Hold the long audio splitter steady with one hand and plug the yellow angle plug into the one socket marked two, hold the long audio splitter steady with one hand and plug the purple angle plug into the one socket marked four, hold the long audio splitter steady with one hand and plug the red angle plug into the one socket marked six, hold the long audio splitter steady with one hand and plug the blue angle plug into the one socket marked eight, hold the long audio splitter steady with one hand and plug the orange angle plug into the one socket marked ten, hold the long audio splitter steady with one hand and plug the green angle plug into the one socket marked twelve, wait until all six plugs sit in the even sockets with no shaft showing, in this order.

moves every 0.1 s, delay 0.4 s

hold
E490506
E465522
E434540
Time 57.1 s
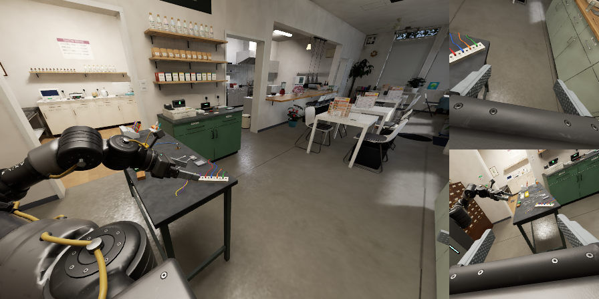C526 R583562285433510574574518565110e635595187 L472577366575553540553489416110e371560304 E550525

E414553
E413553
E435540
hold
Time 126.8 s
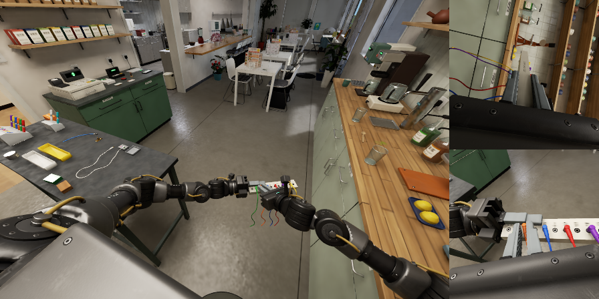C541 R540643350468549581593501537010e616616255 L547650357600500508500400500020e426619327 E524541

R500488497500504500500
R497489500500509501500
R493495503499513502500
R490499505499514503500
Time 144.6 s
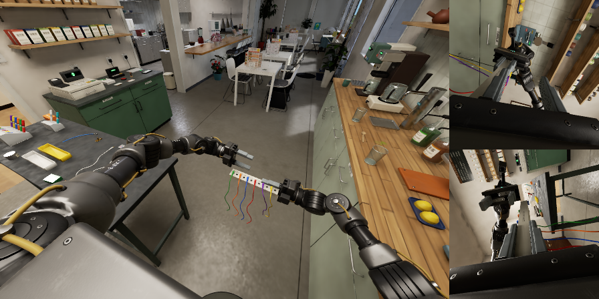C541 R541642355412500548500600501020e603621261 L532628371589515456516401500055e431586348 E524541

R497506506500512500500 L501508507506491522500
R496506507500512500500 L501507507507492521500
R496505507501512501500 L501508506508492521500
R496506508501512501500 L500508507509492521500
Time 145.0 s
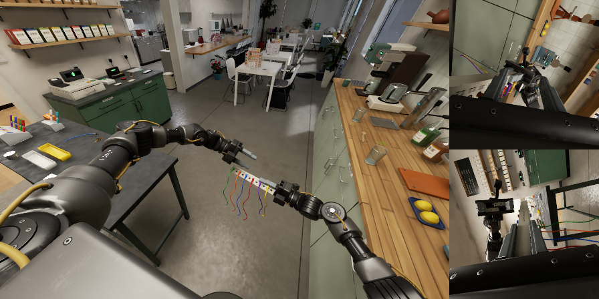C541 R540645358420500560500600501020e599628254 L533632373585544470546411499055e429575351 E524541

R497506508501512500500 L500508507509492521500
R496506508500512500500 L499507507510492521500
R497506507500512501500 L498507506511492520500
R496506506500512501500 L497506506512492519500e529477502
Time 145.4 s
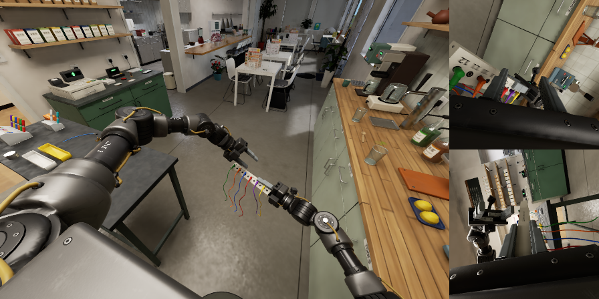C541 R538648361432500573500600501020e592635249 L533635376571569485570428497055e434565353 E524541

R496505506501512500500 L496506505513491519500
R496504507501511500500 L496506505514491519500
R497506506501511501500 L496508505514491518500
R497505506501510501500 L497510505515490517500
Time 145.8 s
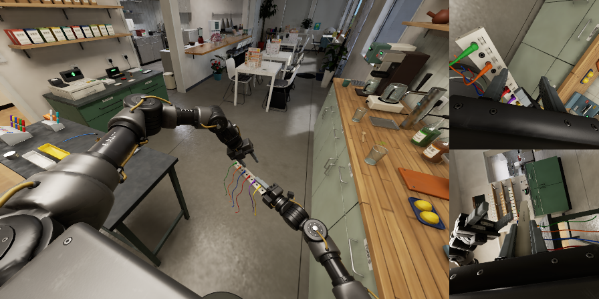C541 R537651365445500584501600500020e584639245 L532638379549587504587451497055e444557354 E524541

R497505505500510500500 L497512504516489517500
R498503505500509500500 L496511503516489516500
R497504504500508501500 L496510502516488515500
R498503504501507500500 L495509501515489514500
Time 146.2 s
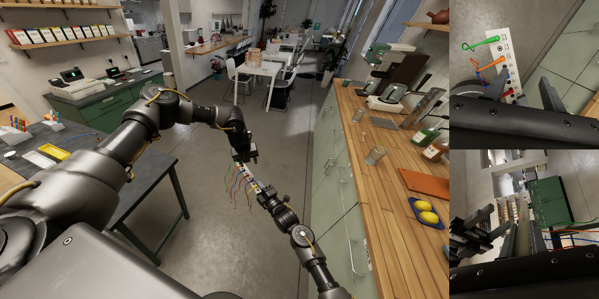C541 R536653368459500591500600501020e574642243 L531642382524593527597474502055e459552353 E524541

R498503502501506500500 L496508500513491512500
R499501501 L497505500510492508500
L497503498507493505500
L498502498503496503500
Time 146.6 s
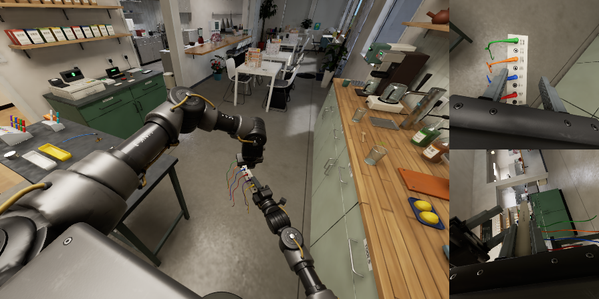C541 R535655369469500595501600500020e569643242 L529645383502588547599491512055e473553349 E524541

hold
hold
hold
hold
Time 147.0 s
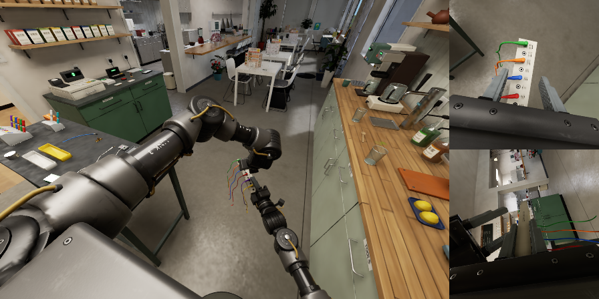C541 R535656370473500596501600500020e565643242 L528647383488581557598499522055e487557344 E524541

L499506504
L498512508
L497516511500499499500
L497516512
L497515511
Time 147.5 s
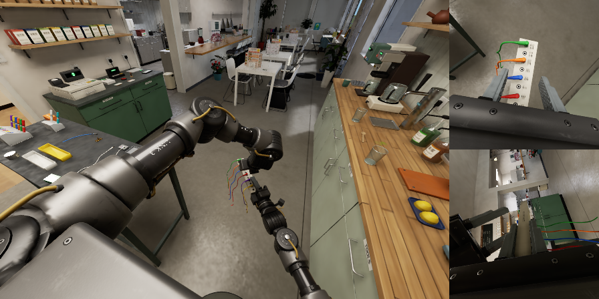C541 R535656370472500596501600500020e565643242 L528647383487581557598500522055e487557344 E524541

L498513508
L499507504
hold
hold
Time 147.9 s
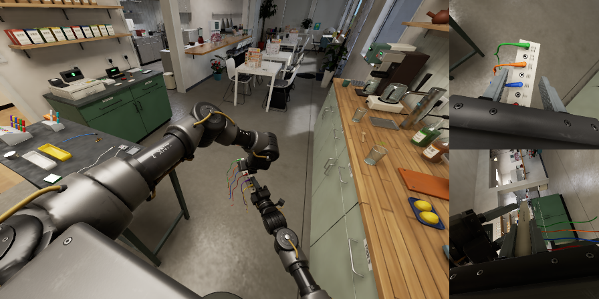C541 R535656370472500596501600500020e565643242 L527654388487581557597499523055e486563343 E524541

L499500500500500500460
L499500500500500500460
L500500500500500500460
L500500499500500500460
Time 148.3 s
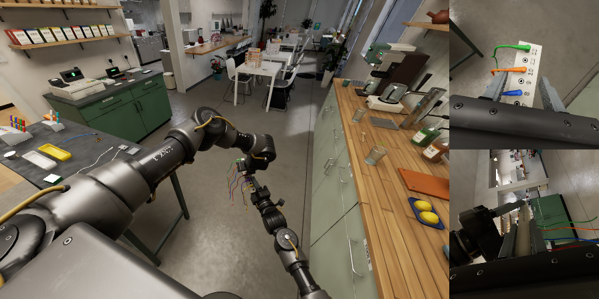C541 R535656370472500596501600500020e565643242 L527656390487581557597499523055e486564343 E524541

L500499499500500500490
L500499499500500500490
L500499499500500500490
hold
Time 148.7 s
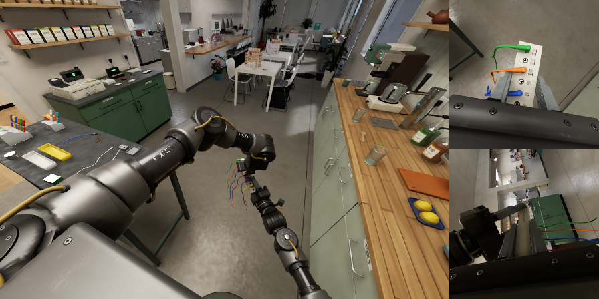C541 R535656370472500596501600500020e565643242 L526656390487581557597499523040e486565343 E524541

hold
hold
hold
hold
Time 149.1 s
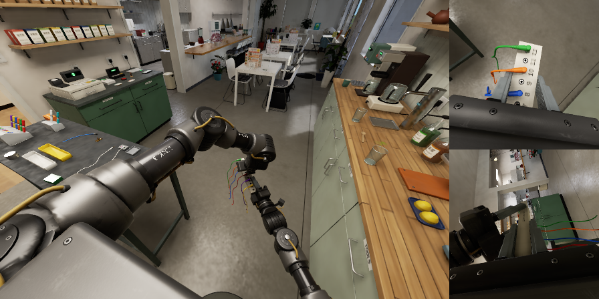C541 R535656370472500596501600500020e565643242 L526656390487581557597499523040e486565343 E524541

L500500500
hold
hold
hold
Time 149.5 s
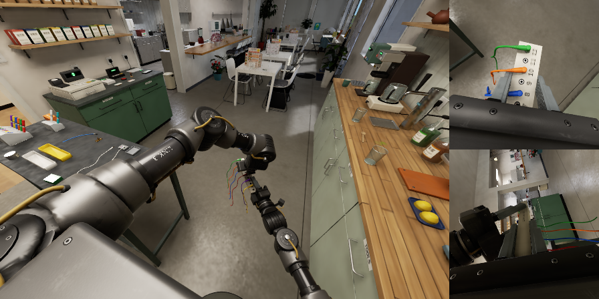C541 R535656370472500596501600501020e565643242 L526656390487581557597499523040e486565343 E524541

hold
R500502500e496504499 L500502499e502500499
R500508500e496511499 L500508499e502507499
R500517499e498519499 L500517499e501516500
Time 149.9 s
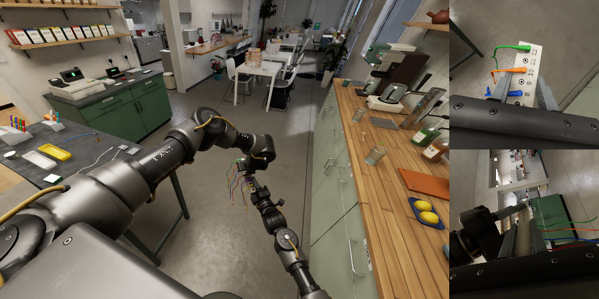C541 R535656370472500596501600500020e565643242 L526657390487581557597499523040e486565343 E524541

R500523500e500522500 L500524500e500523500
R500528500e499523501 L500528500e501527499
R500526500e499522501 L500526500e500526500
R500522500e500522500 L500523499e500523500
R500518500500501500500e500522500 L500518499e499519501
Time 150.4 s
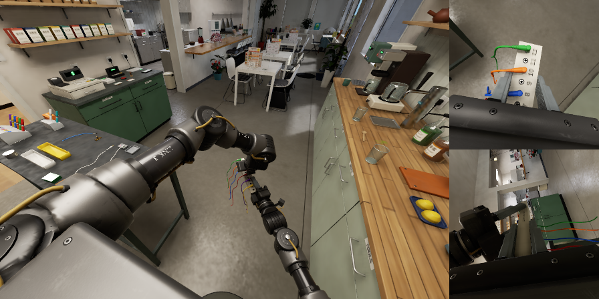C541 R535656370472500596501600501020e564643242 L526656390487581557597499523040e487564343 E524541

R500512500e501521499 L500512499e499514501
Re500512499
hold
hold
